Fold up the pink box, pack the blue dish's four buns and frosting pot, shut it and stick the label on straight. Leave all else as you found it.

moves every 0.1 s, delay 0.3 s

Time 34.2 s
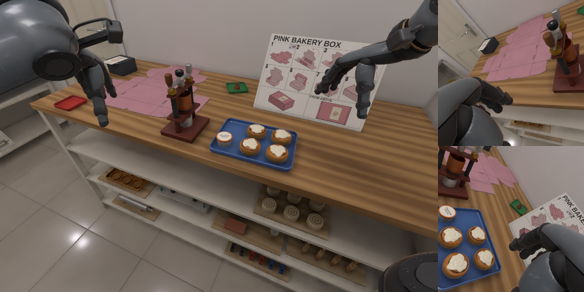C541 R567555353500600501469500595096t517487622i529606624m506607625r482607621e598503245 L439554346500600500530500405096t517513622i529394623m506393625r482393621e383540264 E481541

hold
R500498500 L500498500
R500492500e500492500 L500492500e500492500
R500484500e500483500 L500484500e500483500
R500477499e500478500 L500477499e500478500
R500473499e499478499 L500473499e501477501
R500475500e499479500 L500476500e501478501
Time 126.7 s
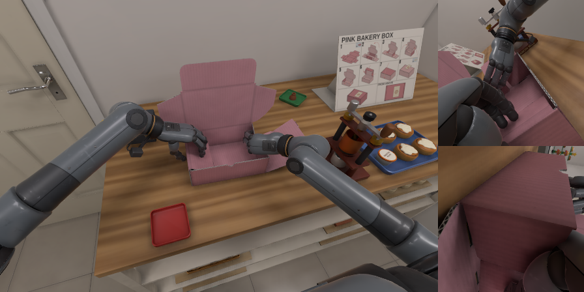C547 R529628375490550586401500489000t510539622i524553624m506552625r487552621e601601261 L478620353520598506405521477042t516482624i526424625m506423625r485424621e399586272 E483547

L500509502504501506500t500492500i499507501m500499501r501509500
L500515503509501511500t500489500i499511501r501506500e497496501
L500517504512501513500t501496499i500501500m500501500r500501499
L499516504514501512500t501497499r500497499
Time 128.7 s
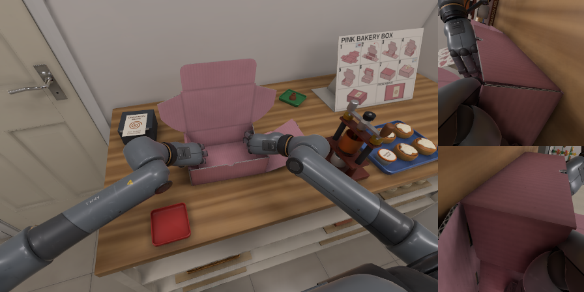C547 R529628375490550586401500489000t510539622i524553624m506552625r487552621e601601262 L476631357491581558402502482022t515470623i526431624m506433623r486436621e397595262 E483547

Lt504479493i499512497m500503499r500501500
Lt504477492i499513497
hold
hold
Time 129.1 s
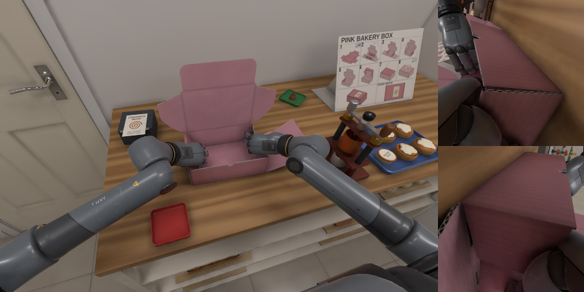C547 R529628375490550586401500489000t510539622i524553624m506552625r487552621e601601262 L476631357486581557402498478022t515471623i526432624m506433623r486437620e398596263 E483547

L497510503498501500500t505475491i499514497m500504499r500502500
L495506503499503497500
L495502503500505495500t505474491i499515497
L495499503500505495500i499516496m500505499
L497498503t504476491m500506498
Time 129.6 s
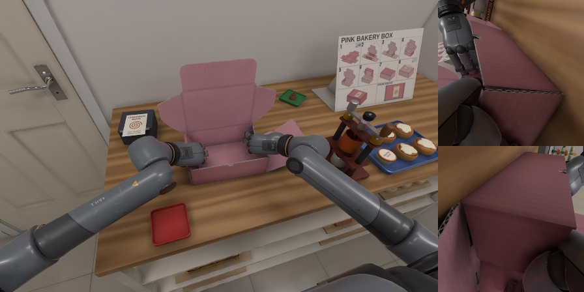C547 R529628375490550586401500489000t510539622i524553624m506552625r487552621e601601262 L476631357487581557402499479021t515470622i526431624m506433623r486437620e398596262 E483547

Lt503477491i499518495m500508498r500505499
hold
Lt503478491m500506498r500505499
L501500502501500499500t503477491m500505498
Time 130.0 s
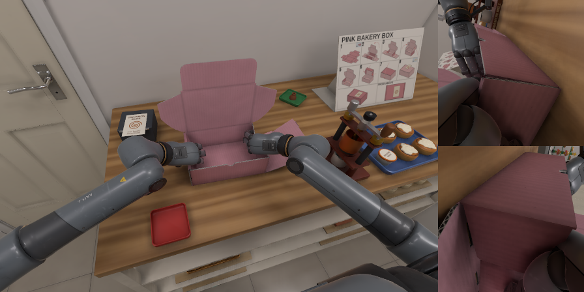C547 R529628375490550586401500489000t510539622i524553624m506552625r487552621e601601261 L475631356495582557401505485016t516466622i525433624m506434623r486437621e395594260 E483547

Lt503476491r500504499
Ri499486493r500496499 Li499512496m500505499
Lr500504499
Lr500504499
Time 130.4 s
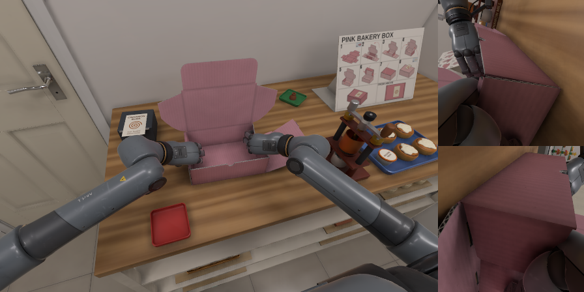C547 R529628375490550586401500489000t510539622i524553624m506552625r487552621e601601261 L475631357495582557401505485010t516465622i525438623m506438623r486440620e395594260 E483547

Lr500504499
Lr500505498
L502501502501500500500t502483494i500507498m500502499r500504499
L503504502t501487495i500504499m500500499r500503499
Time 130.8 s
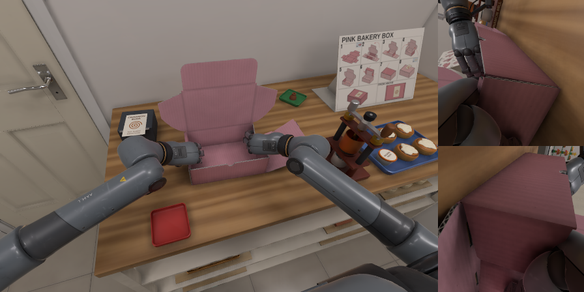C547 R529628375490550586401500489000t510539622i524553624m506552625r487552622e601601261 L475631357495582557401505484007t515464622i525440623m506439623r486440620e395594260 E483547

L503507501500500500500t501490497i500502500m500499500
L503511501t501492497i500501500
L502512501t501493498i500501500m500498501r500502499
L501512501t503493498r500500501
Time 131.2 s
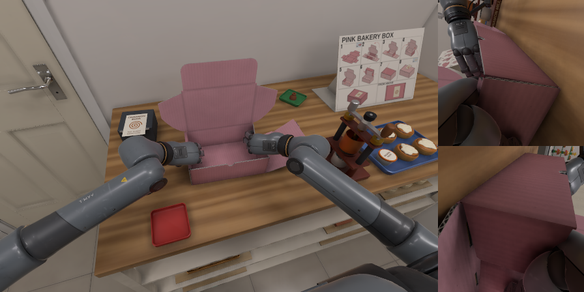C547 R529628375490550586401500489000t510539622i524553624m506552625r487552622e601601261 L475631357494582557401504484007t515464622i525441623m506440623r486441620e395594260 E483547

hold
Lt503493498
L501512501501501500500t503494499i500500499
hold
